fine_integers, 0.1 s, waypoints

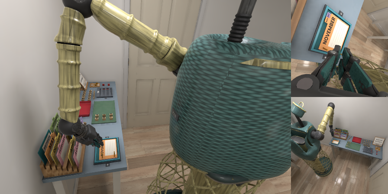R 512 -188 959, -44 -33 -84, -87 -8 49, 8. Base. Camera 441 429 1596, -23 -84 -50, -97 21 8
51223,-18779,95871,19631,-16644,-1735,800,0,0,0

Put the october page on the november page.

52870,-14010,95659,17726,-16076,2738,900,-1,1,5
